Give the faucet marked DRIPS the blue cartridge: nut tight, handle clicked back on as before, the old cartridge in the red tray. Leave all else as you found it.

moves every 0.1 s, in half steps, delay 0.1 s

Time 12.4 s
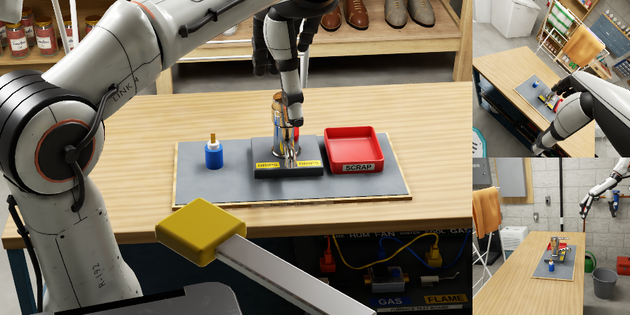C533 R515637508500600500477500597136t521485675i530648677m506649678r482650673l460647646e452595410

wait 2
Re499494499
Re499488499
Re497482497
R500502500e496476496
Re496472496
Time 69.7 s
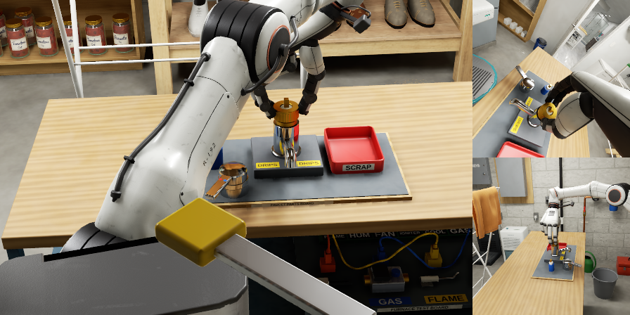C533 R522679572499600501400499502038t522536676i534595678m509596678r485561579l469559572e503608486

hold
R499484499t502534489i497484495m499484494r500501499l500501499
R499470499t501529492i498486497m499487496
R497454497t502531491i498485496m499486495r500500499
R498442496m500485495l501499500
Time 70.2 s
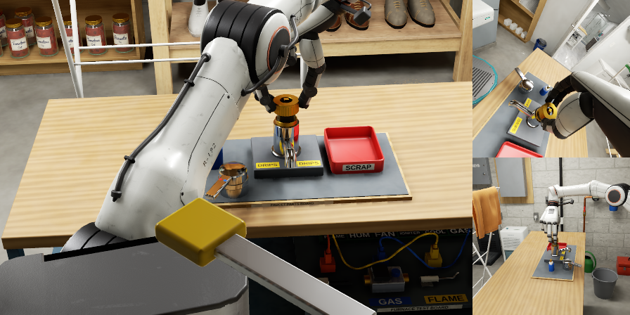C533 R522674572500600501400499503039t520536676i534595678m509596678r485562579l468560572e503608487

R497428497t503535489i497483495m500483494
R494422494500504500500t504538487i497481494m500481493
R480438489499514499500t504540486i497480494m499480492
R468462484499524499500
R463492481500528500500
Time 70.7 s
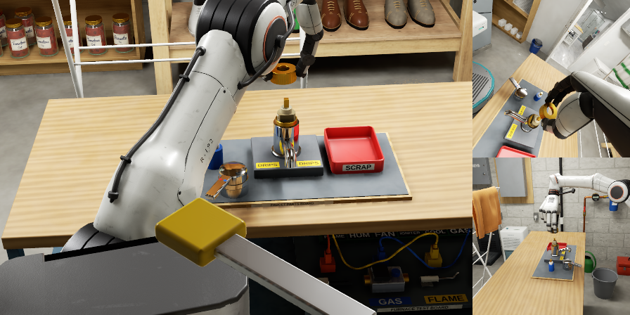C533 R518658570500600500401500513038t520536676i534595678m509596678r486561579l468559572e499599482

R461516480501530501500
R457528478501534501500
R453532477501536499500
R447540475501540499500
R444548472503544500500
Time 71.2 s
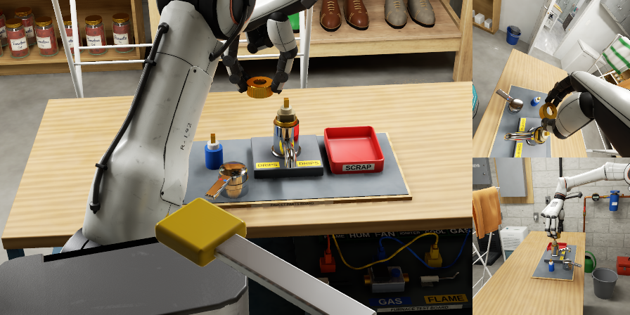C533 R506666565500600499410501544038t520536676i534595678m509596678r486561579l468559572e489581467

R441552469503550500500
R433558466503554500500
R426564465501558499500
R424568464501560499500
R423572462503562500500
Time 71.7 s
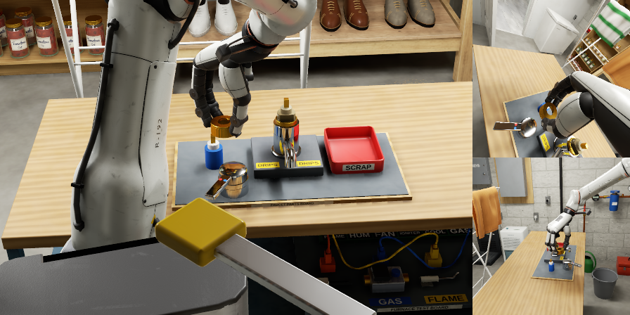C533 R490681558500600499440501580038t520536676i534595678m509596678r486561579l468559572e478571453

R430572466503556497500
R443572470501546499500t506540486
R466568481501528499500
R488558489501512499500
R498538496
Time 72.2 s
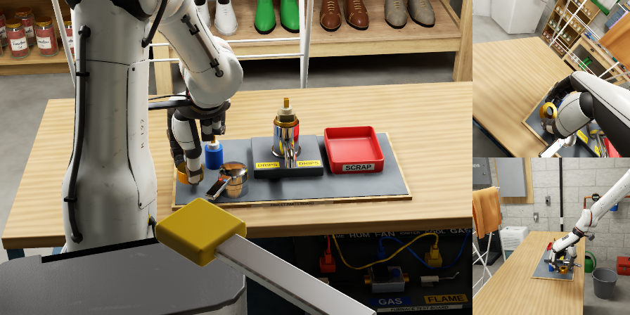C533 R476702551500600500477500597038t521536676i534595678m509596678r486561579l468559572e470567447

R500520497
hold
R499500499
hold
hold
Rt503529492i497485496m500486495
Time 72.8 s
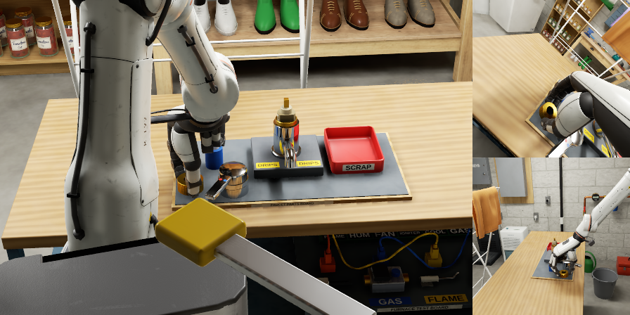C533 R476705551500600500476500597038t521536676i534595678m509596678r486561579l468559572e470568448

Rt501509498i499496499m500496499
Rt500499500i500501500m500501500
Rt500499500i500501500m500501500
Rt500499500i500502500m500502500
Rt500499500i500502500m500502500
Rt500495500i500506500m500506500r500499502l500499502
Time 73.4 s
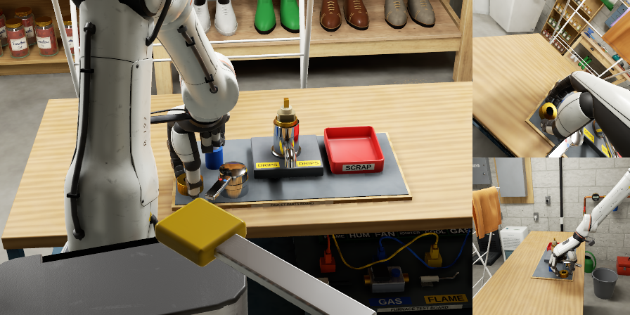C533 R476705551500600500476500597044t521533676i534598678m509599678r486561579l468559572e470568448

Rt500489500i500511500m500510500r500499505l500499504
R501488499t500492500i500509500r500497510l501497508
R501474499r500499507l501498505
R503450500500498500500r500499503
R507432504500494500500t501500500r500500503l501500502
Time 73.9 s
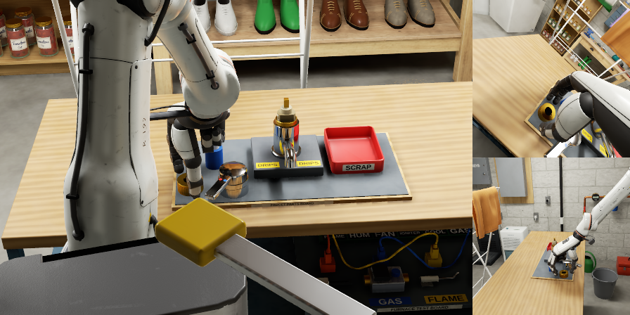C533 R476701551500600500476500597063t521524676i534609678m509609678r486559588l469556579e469567445

R526422511500482500500
R547428517499468501500r500500503l501500502
R569440529499452501500r500500503l500500502
R583450537499442501500l500500502
R590456539499440501500r500499502l501500502
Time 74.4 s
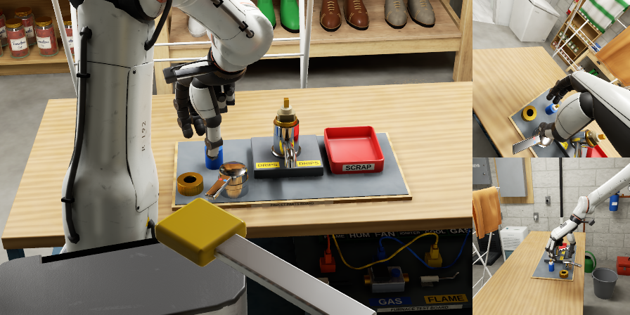C533 R487682556501600501449500586064t521524676i534609678m509609678r486558592l469556582e476569449

R587458536499440501500r500499502l501500502
R582460533499444501500
R573464531499450501500l500499501
R564468528500454500500
R560470527500456500500
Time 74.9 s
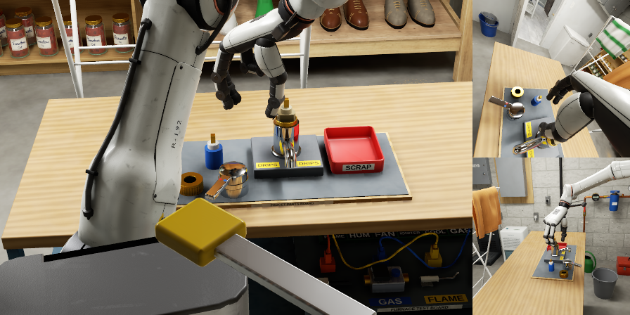C533 R509671566500600501413500549064t521524676i534609678m509609678r486557594l469556584e492583469

R554474524499462501500
R544480520497468500500l501500500
R531490513499476499500
R517504508500486500500
R507512501
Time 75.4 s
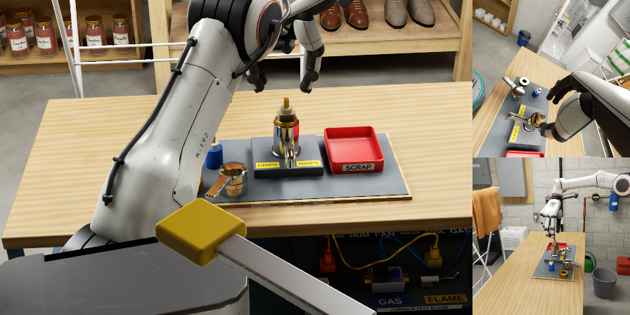C533 R521666571500600501402500521064t521524676i534609678m509609678r486557594l470555584e501600481

R500510500
hold
R497500497
hold
hold
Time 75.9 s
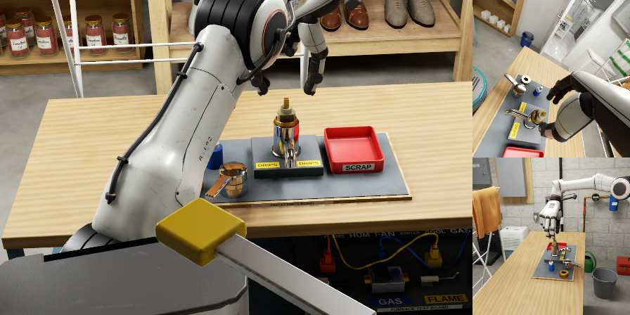C533 R522668572500600500402500520064t522524676i534609678m509609678r486557594l470555584e501600482

R499506499t500502500i499497499m500497499
R499516499500498500500t500505500i499494499m500494499
R499530499i500495500
R500540497t500504500i500496500m500495500
R498542496t500503500i500496500m500496500
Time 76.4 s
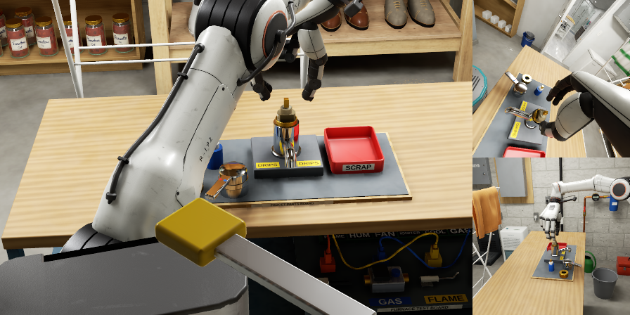C533 R522673572500600500402500519054t522528676i534603678m509604678r486557594l470555584e502602483

R498536496t500503500i500496500m500496500
R499526499t500504500i500496500m500496500
R499516499t500504500i500496500m500496500
Rt500504500i500496500m500496500
Rt499504500i500496500m500496500
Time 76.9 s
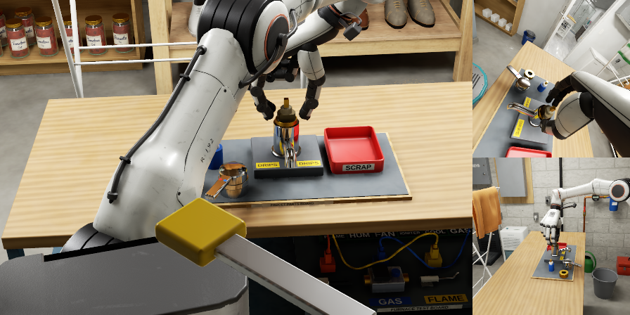C533 R522682572500600500402500519042t522533676i534597678m509597678r486557594l470555584e502603483

Rt499504500i500496500m500496500
Rt500504500i500496500m500496500
Rt500504500i500496500m500496500
Rt500504500i500496500m500496500
Rt500504500i500496500m500496500
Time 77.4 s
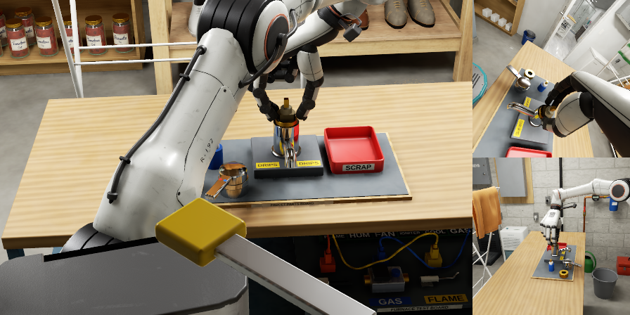C533 R522682572500600500402500519031t521538677i534591678m509591678r486557594l470555584e502603483

Rt500499500i500501500m500496500
Rt500501500i499500500m501500500
Rt501515496i499494498m500495497r500500498l500500498
Rt502527492i498488496m500490495r500500496l501500496
Rt502523493i499489497r500500496
Rt502525492i499488496m499488495r500500496l501501496
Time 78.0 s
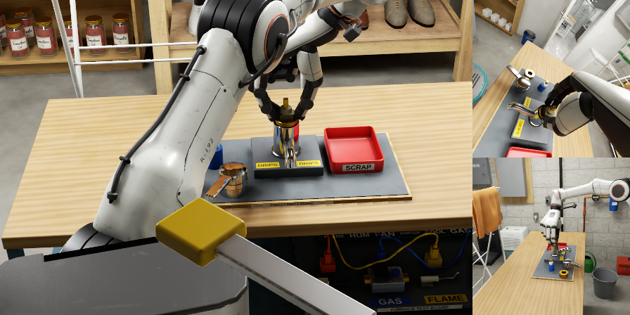C533 R522682572500600500402500519026t521542676i533589677m509589678r486557591l470555582e502603483

Rm499487495r500500496l501501496
Rt503526492i498487496r500500496
Rr500501496l500501497
Rt503527491m499486494r500501496l500501497
R497496497t503528491r500501496l500501497
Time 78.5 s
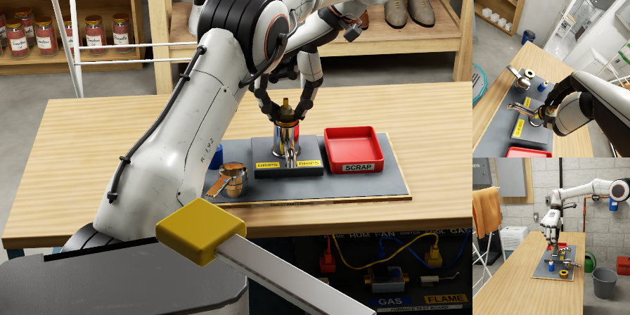C533 R522682572499600500402499519025t521542676i534589677m509589678r486557585l470557576e502603483

Ri498486496r499501496l500501497
Rt504530490i498485495m500485493
Rt503527491i498486496m500486494r499502498l500501498
Rt503525493i498488497m500488495l500501499
R498490496t503524493r500502499
R498482496i498488496r500502499
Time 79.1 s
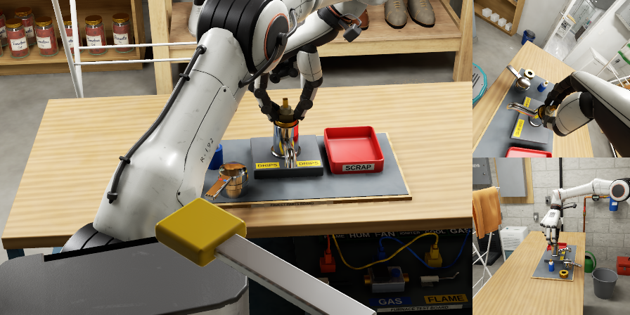C533 R522681572500600500402499519025t521543676i534590678m509589678r486560580l469559572e502602483

R497472497t503525492i497486495m500487494
R499460499t503529490i497484494m500485493
R499454499t503532488i497482494m499485493
R500448497t504534488m499484493
R506444497500506500500
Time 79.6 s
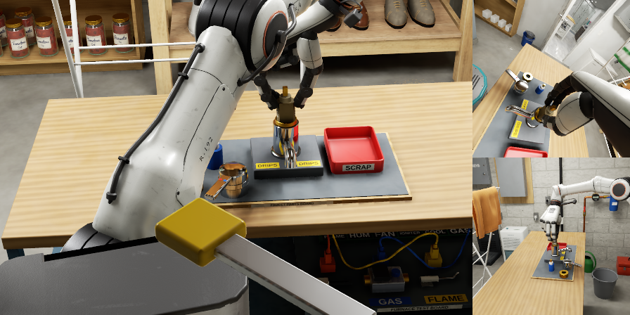C533 R522672572500600501402500519024t522543676i534590678m508588677r486561580l469559572e501601482

R514456500500514500500
R530488501500528500500
R547512503500544500500
R560522504500556500500
R567524505501562499500
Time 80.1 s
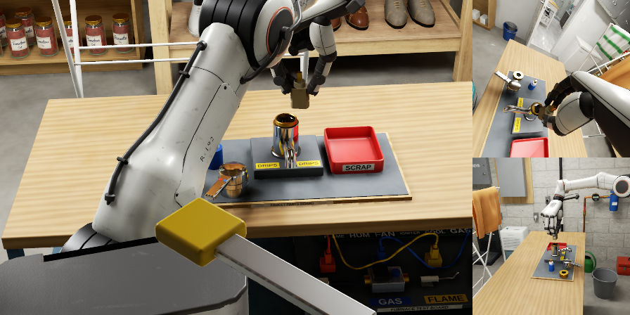C533 R532670573499600500413500549024t522543676i534589678m509588677r486561580l469559572e504597477

R572526505501566499500
R574526504503568497500
R568526504503564497500
R558524503503554497500
R542532502503542497500
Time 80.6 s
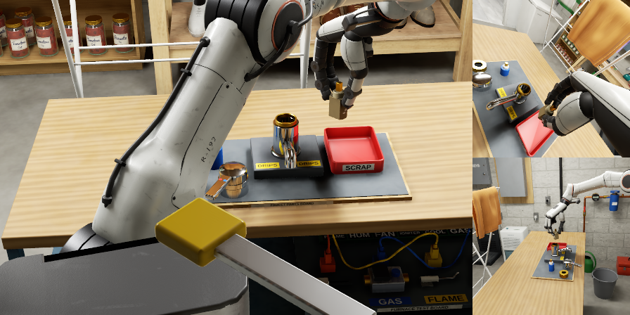C533 R550677575499600499454500589024t522543676i534589678m509588677r486561580l469559572e506592471

R530546501503528494500
R516548498501516496500
R506536497
R500520497
R499506499
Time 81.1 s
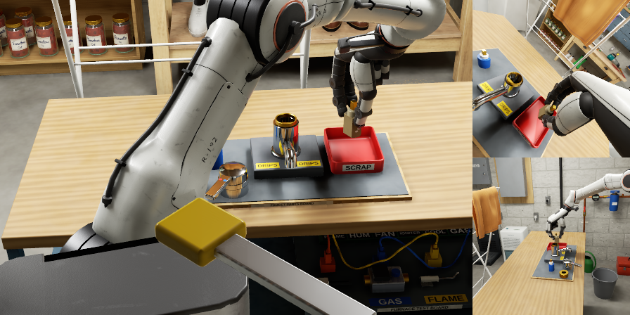C533 R554687576500600500468500595024t522543676i534589678m509588677r486561580l469559572e506593471

hold
R498500496501500499500
hold
hold
R499510499t502530489i497483494m500487494
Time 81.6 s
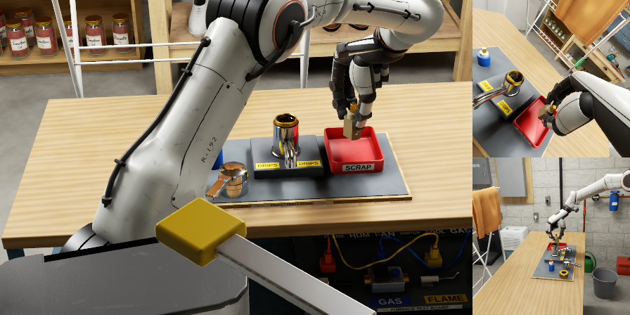C533 R555687575500600500468500595024t522543676i534589678m509588677r486561580l469559572e506592470

R499524499t502527491i497485495m500488495
R499540499t502525492m500489495
R499542499t502523493i498486496m499489496
R497532497t502522493i498487496m499490496
R497516497
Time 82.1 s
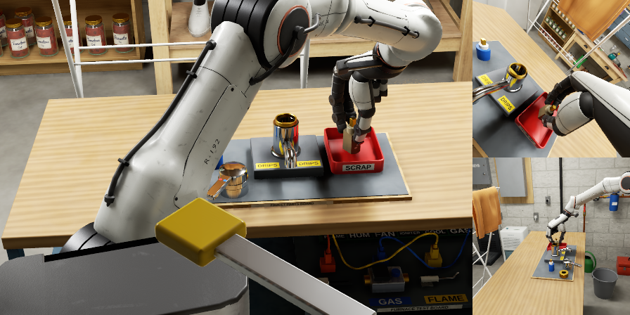C533 R555697576500600500468500595025t522543676i534590678m509588677r486561580l469559572e507595472

R497506497t502521494
Rm500491496
Ri498488496
hold
Rt501516496i499491498m500494498
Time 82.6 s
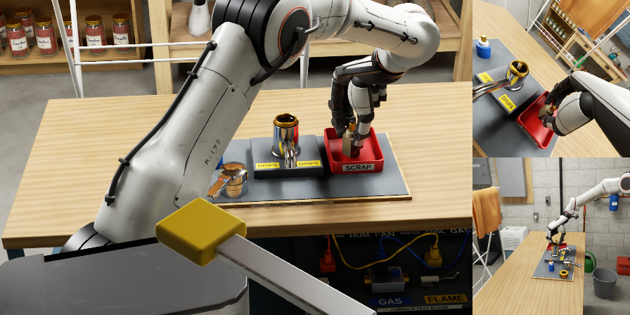C533 R554698576500600500468500595025t522542676i534589678m509588677r486561580l469559572e508595472

Rt500505499i500497499m500498499
Rt500499500i500501500m500501500
Rt500499500i500502500m500501500
Rt500499500i499502500m500502500
Rt500498500i500502500m500502500
